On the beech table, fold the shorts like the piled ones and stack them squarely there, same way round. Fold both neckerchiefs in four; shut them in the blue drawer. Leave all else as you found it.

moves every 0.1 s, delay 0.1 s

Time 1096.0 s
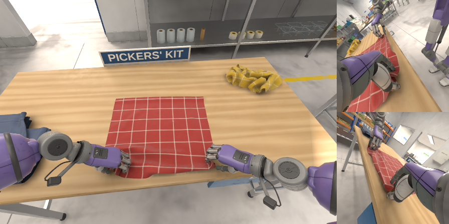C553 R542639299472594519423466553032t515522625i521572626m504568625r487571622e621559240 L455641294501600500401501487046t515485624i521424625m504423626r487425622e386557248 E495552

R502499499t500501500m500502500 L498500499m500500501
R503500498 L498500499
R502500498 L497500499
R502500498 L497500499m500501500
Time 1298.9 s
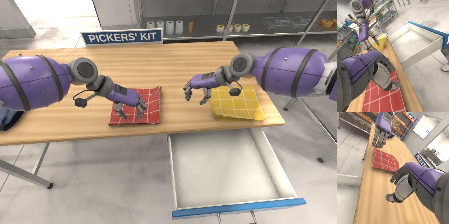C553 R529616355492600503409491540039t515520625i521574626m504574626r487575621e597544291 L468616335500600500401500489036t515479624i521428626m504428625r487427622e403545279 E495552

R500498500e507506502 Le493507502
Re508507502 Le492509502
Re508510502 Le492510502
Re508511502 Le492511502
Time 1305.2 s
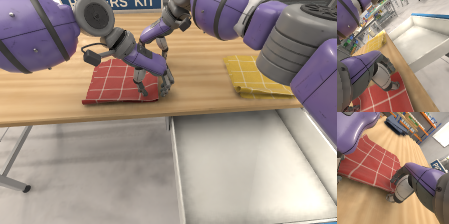C553 R489581370501600505401501515039t515520625i521574626m504574626r487575621e550531304 L491581330500600500400500492036t515479624i521428626m504428625r487427622e412532283 E495552

R500504500 L500504500
R500504500 L500504500
R501504500 L500503500
R500504500 L500503500
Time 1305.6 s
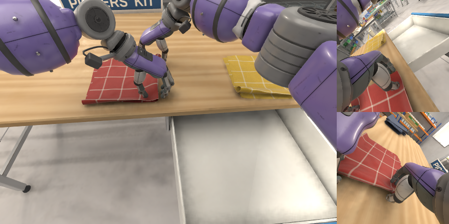C553 R489583370501600505401501515039t515520625i521574626m504574626r487575621e550532304 L491582330500600500400500492036t515479624i521428626m504428625r487427622e412532283 E495552

R500504500 L500504500
R500504500 L500504500
R501504500 L500504500
Ri499501500m501501500
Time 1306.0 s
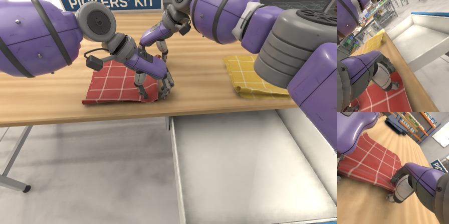C552 R489583370501600505401500515039t515520625i521574626m504574625r487575621e550533304 L491584331500600500400500492036t515479624i521428626m504428625r487427622e412533283 E495552

R501505501i499501499
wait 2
Ri500501500 Lt500499501
hold
Ri500501501
Rt500504500i500500501m500498501r500497500 Lt500497500i500504500m500503500r500504500
Rt500506500i500497501m500496501r500495500 Lt500494500i500506500m500505500r500506500
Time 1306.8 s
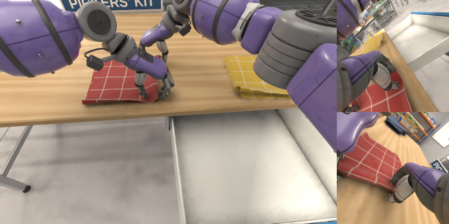C552 R489584370501600505401500515039t515520625i521574625m504574625r487575621e550533304 L491583331500600500400500492036t515479625i521428626m504428625r487427622e412533283 E495552

R501504500i500496500m500495500 Li500506500r500506500
Rt500505500i500495500m500495500r500495500 L500503501t500493500i500507500m500505500r500506499
Rt500505500i500495500m500495500r500495500 Lt500493499i500506499m500505500r500506499
Rt500505500i500495500m500495500r500495500 Lt500493499i500507499m500505500r500506500
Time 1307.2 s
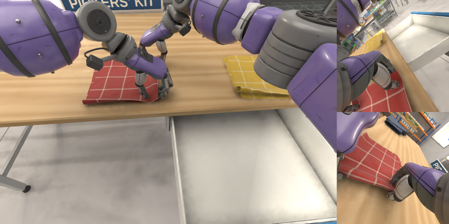C552 R489583370500600505401500515030t515526625i521571625m504570625r487570621e550533304 L491583331499600500400499492026t515476625i521435626m504433625r487434622e412533283 E495552

Rt500505500i500495500m500495500r500495500 Lt500493499i500506500m500505500r500505500
Rt500504500i500495500m500495500r500495500 L500503500m500505500r500505500
Rt500505500i500495500m500495500r500495500 Lt500495500i500505500m500505500r500505500
Rt500505500i500495500m500495500r500495500 L500504500t500494500i500507500m500505500r500505500
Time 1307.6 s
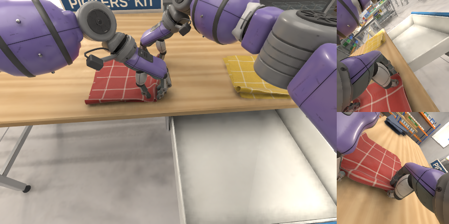C552 R489583370500600505401500515018t515532625i521566625m504565625r487563621e550533304 L491583331500600500400500492015t515471625i521442626m504440625r487440622e412533283 E495552

Rt500505500i500495500m500495500r500495500 Lt500494500m500505500r500505500
R501505500t500505500i500495500m500495500r500495500 Lt500498499i500507499m500505500r500506500
Rt499505500i500494500m500494500r500495500 L499504500i500502499m500506500r500506500
Rt499506500i500494500m500494500r500495500 Li500501499m500506499r501506500
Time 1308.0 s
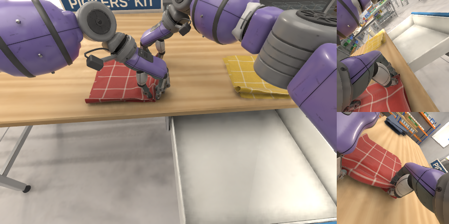C552 R489583370500600505401500515008t516537625i521561626m504559626r487557622e550533304 L492583331500600500400500492008t514469625i521447627m504445626r487446622e412533283 E495552

Rt500508499i500493499m500494499r500495500 Lm500506499r501505499
Rt500508499i500493499m500494499r500495500 Lt502490498i500506498m500502499
R502505501t500504498i500493499m500494499r500494500 Lt503474491i499514494m501506496
Ri500498499m500494499 Lt505461483i498521489m501509494r500501500
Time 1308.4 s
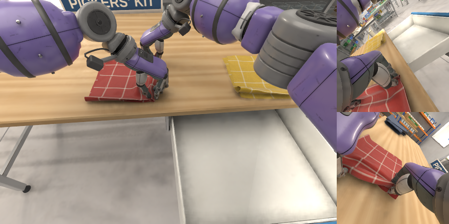C552 R489583370501600505401500515001t515539626i521556626m504554626r487551622e550533304 L492583331500600500400500492005t514471625i521451625m504450626r488452622e412533283 E495552

Rt500505498i500497499m500496499 Lt506461480i498523488m501511494
Rt501521493i499490496m500496497 Lm500510494
Rt504536484i499481492m501492495 L499504500t506463481i498524487m501511494
Rt506545475i498475488m501488493 Lt506462480m502511494
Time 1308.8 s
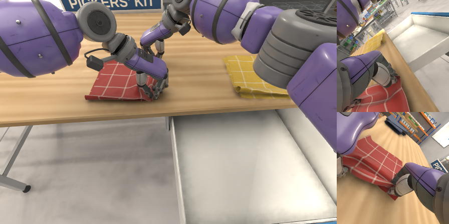C552 R489583370501600505401500515000t515538626i521554626m504551626r487547622e550533304 L491583331500600500400500492000t515464623i521452625m503451624r488453622e412533283 E495552

R501504501500500500500
hold
R501505500t506544475 Lm502511494
hold
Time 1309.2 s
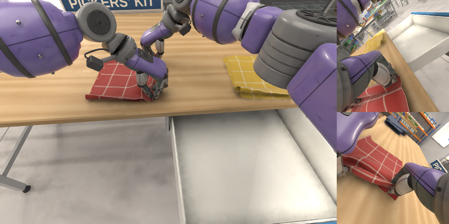C552 R489583370500600505401500515000t515539626i521553626m503552626r487547622e550533304 L491584331500600500400500492000t515464623i521451625m503452625r488453622e412533283 E495552

R501504499 L499503500
R499501499 L497500499
R496496498499499499500 L495495498
R492489497 L492488497
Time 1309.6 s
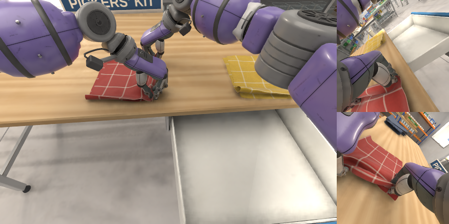C552 R489583370500600505401500515000t515539626i521553626m503552626r487547622e550533304 L491583330500600500400500493000t515463623i521451625m504452625r488453622e412533283 E495552

R490481496500498500500 L491481496
R489477494500497500500 L490476495t505462480
R488473494500497500500 L489473494m501511494
R488471493500498500500 L489471494
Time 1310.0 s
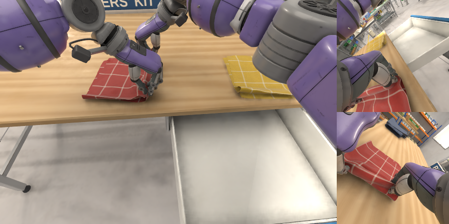C553 R485576368501600505401500512000t515539626i522553626m503552626r487547622e548529304 L487576329500600500400500492000t515463623i521451625m504452625r488453622e408530281 E495552

R489470494500498500500 L489470494
R490470494500497500500 L490469494m500512493e494482495
R490470493500497500500 L491470494
R491469492500497500500 L492470493
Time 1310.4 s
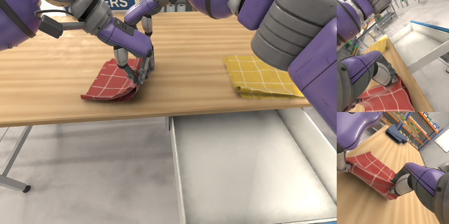C553 R481564366501600505400500508000t515539625i522553626m503552626r487547622e545523304 L483564326500600500400500492000t515463624i521451625m505452625r488453622e405525278 E495552

R492468491 L493468491
R494468490501498500500 L494468490
R495469489501497500500e501481498 L496468489
R497469489500497500500 L497468489e498483496
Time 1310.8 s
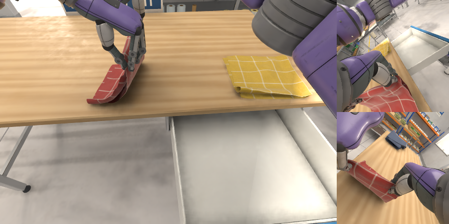C553 R477553363501600505400500506000t515539625i522553626m503552626r487547622e544517303 L480552323500600500400500492000t515463624i521451625m504452625r488453622e402519276 E495552

R499470488500497500500 L499470488499500501500
R502471487 L502472488
R505476487499498501500 L505476487
R508477485499497501500 L508477484500500501500
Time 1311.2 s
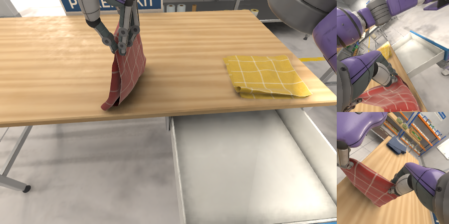C552 R477538357500600506400500501000t515539625i522553626m503552626r487547622e545509302 L479538318499600500400499492000t515463624i521451625m504452625r488453622e402512274 E495552

R508478481499497502500 L510478481500500502500
R509481481499498502500 L510481481500500502500
R509485483499498501500 L509485483e503487498
R507489487499498501500 L507490486499500501500
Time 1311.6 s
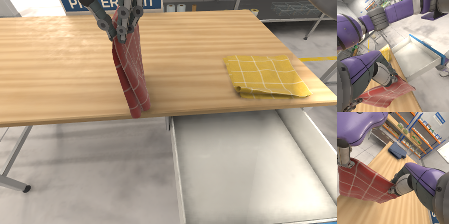C553 R480529350498600505400498498000t515539625i522553626m503552626r487547622e553506301 L483528310497600500400497492000t515463624i521450625m504452625r488453622e403507274 E495552

R505492490 L505493489
R503496494 L503496494
R501499498
hold
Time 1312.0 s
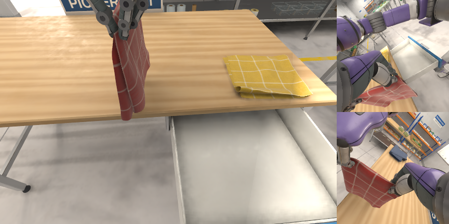C553 R482525345497600505400497496000t515539625i522553626m503552626r487547622e557504301 L485525305496600500400496492000t515463624i521450625m504452625r488453622e404504273 E495552

hold
hold
hold
hold
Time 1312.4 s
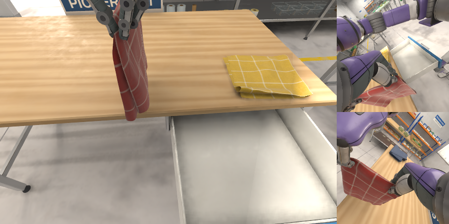C553 R482525345497600504400497496000t515539625i522553626m503552626r487547622e557504301 L485525305496600499400496492000t515463624i521450625m504452625r488453622e404504273 E495552

hold
hold
hold
hold
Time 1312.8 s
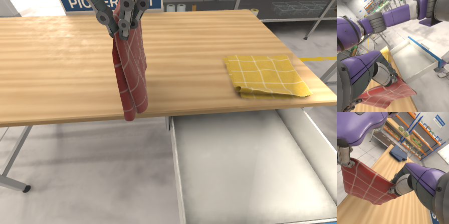C553 R482525345497600504400497496000t515539625i522553626m503552626r487547622e557504301 L485525305496600499400496492000t515463624i521450625m504452625r488453622e404504273 E495552

hold
hold
hold
hold
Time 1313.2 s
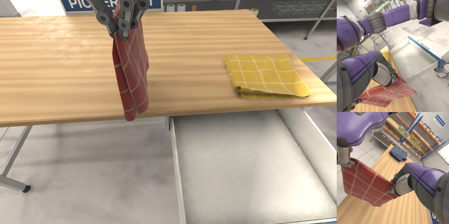C553 R482525345497600504400497496000t515539625i522553626m503552626r487547622e557504301 L485525305496600499400496492000t515463624i521450625m504452625r488453622e404504273 E495552

hold
hold
hold
B497497500
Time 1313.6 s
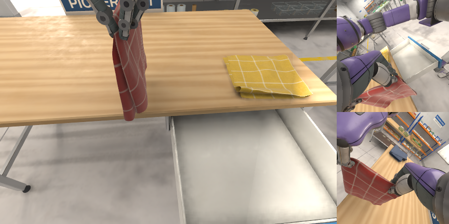C553 R482525345497600504400497496000t515539625i522553626m503552626r487547622e557504301 L485525305496600499400496492000t515463624i521450625m504452625r488453622e404504273 E495552

B491492500
B483485500
B476479500
B469473500
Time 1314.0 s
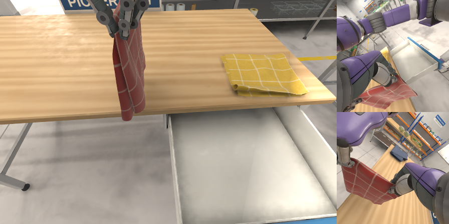C553 R482525345497600504400497496000t515539625i522553626m503552626r487547622e558504300 L485525305497600499400496492000t515463624i521450625m504452625r488453622e404504273 E495552

B464469500
B462466500
B460464500
L501500500 B461465500
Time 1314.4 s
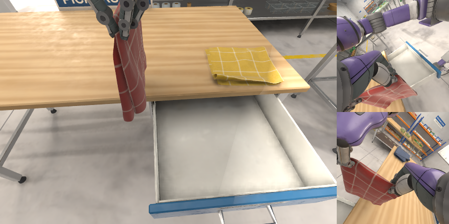C553 R482525345497600504400497496000t515539625i522553626m503552626r487547622e558504301 L485525305496600499400496492000t515463624i521450625m504452625r488453622e404504273 E495552

B462467500
B466470501
B471474501
B478480500
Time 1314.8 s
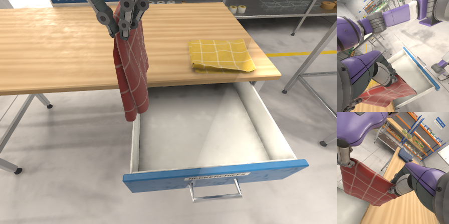C552 R482525345497600504400497496000t515539625i522553626m503552626r487547622e559505299 L485525305496600499400496492000t515463624i521450625m504452625r488453622e405504272 E495552

B484486500
B491493500
hold
hold
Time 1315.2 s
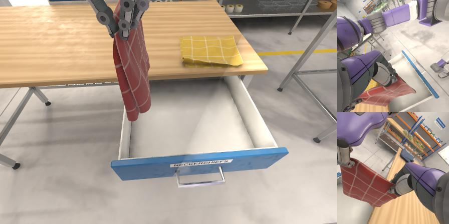C552 R482525345497600505400497496000t515539625i522553626m503552626r487547622e557505301 L485525306496600499400496492000t515463624i521450625m504452625r488453622e404504273 E495552

hold
hold
hold
hold
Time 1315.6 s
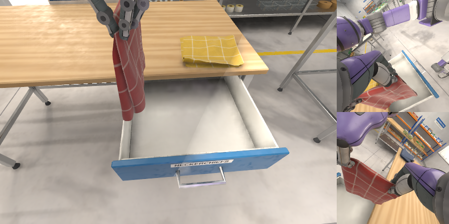C553 R482525345497600504400497496000t515539625i522553626m503552626r487547622e557504301 L485525305496600499400496492000t515463624i521450625m504452625r488453622e404504273 E495552

hold
hold
hold
hold
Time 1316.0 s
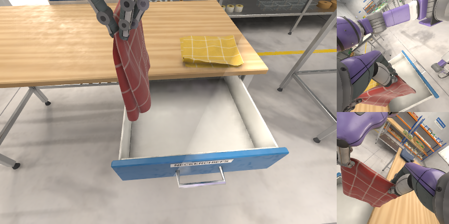C553 R482525345497600504400497496000t515539625i522553626m503552626r487547622e557504301 L485525305496600499400496492000t515463624i521450625m504452625r488453622e404504273 E495552

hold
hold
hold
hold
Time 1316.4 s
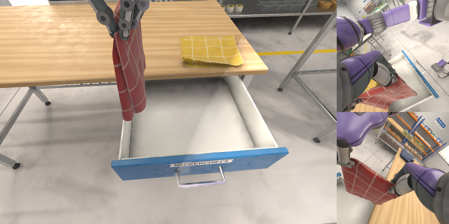C553 R482525345497600504400497496000t515539625i522553626m503552626r487547622e557504301 L485525305496600499400496492000t515463624i521450625m504452625r488453622e404504273 E495552

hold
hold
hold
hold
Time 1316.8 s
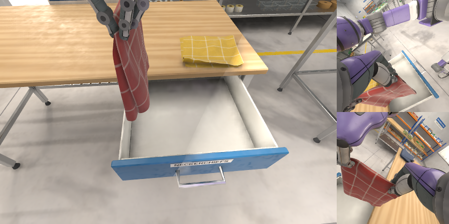C553 R482525345497600504400497496000t515539625i522553626m503552626r487547622e557504301 L485525305496600499400496492000t515463623i521450625m504452625r488453622e404504273 E495552

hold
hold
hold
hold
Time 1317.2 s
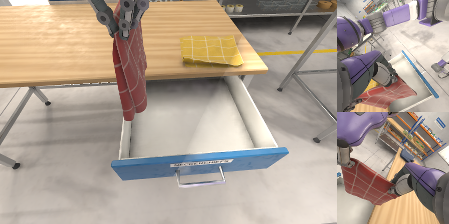C553 R482525345497600504400497496000t515539625i522553626m503552626r487547622e557504301 L485525305496600499400496492000t515463623i521450625m504452625r488453622e404504273 E495552

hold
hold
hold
R500502498 L500502498
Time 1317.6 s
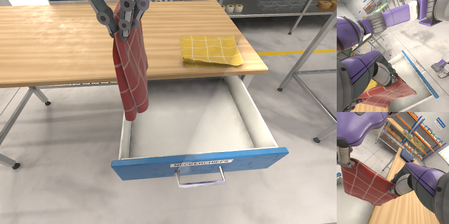C553 R482525345497600504400497496000t515539625i522553626m503552626r487547622e557504301 L485525305496600499400496492000t515463623i521450625m504452625r488453622e404504273 E495552

R501505496 L501505496
R501508495 L501508495
R501510494500499501500 L501510494
R501512493 L501512493500500501500
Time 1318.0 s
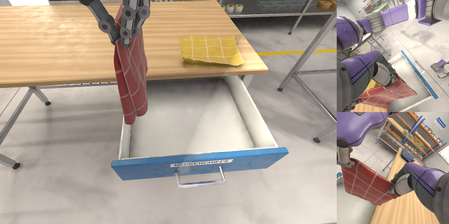C553 R482527343497600504400497496000t515539625i522553626m503552626r487547622e559506301 L486527304496600499400496492000t515463623i521450625m504452625r488453622e403505273 E495552

R501513492 L501514492
R501516492500500501500 L500516492
R500518494500499502500 L499518493
R498521495 L499520495500500501500
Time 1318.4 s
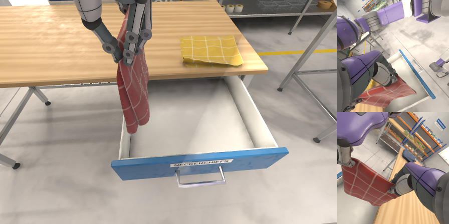C553 R483534340495600505400496495000t515539625i522553626m503552626r487547622e564510301 L486534301495600499400495492000t515463623i521450625m504452625r488453622e401507272 E495552

R498521498 L498521498e495506497
R498523499500500501500 L497523499500500502500
R497523499500500502500e505511501 L497524499
R497524499500500502500e506511500 L497524499500500501500
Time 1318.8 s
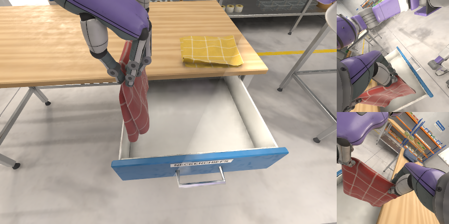C553 R482543339493600505400494494000t515539625i522553626m503552626r487547622e567515302 L485543300493600500401493493000t515463623i521450625m504452625r488453622e399511271 E495552

R497524499500500502500 L496524499500500501500
R495523499500500502500 L495522499500500502500
R494524499500500502500 L494523499500500503500
R492523499500500503500 L492522499500500503500
